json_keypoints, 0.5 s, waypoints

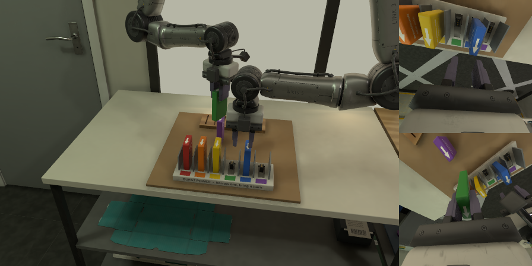R 102 -75 243, 0 0 -100, 7 100 0, 19. L 181 53 166, 0 0 -100, -42 91 0, 32. Base. Camera 888 405 692, -69 -49 -54, -57 82 -1
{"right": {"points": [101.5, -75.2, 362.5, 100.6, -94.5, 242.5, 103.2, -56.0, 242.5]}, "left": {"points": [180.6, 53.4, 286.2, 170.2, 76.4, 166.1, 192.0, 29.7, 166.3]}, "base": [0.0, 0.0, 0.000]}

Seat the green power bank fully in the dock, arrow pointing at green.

{"right": {"points": [157.6, 7.2, 298.3, 161.2, -2.1, 178.3, 153.7, 16.5, 178.3]}, "left": {"points": [180.0, 185.0, 293.2, 169.4, 208.1, 173.2, 191.1, 161.3, 173.3]}, "base": [0.1, 0.0, 0.000]}
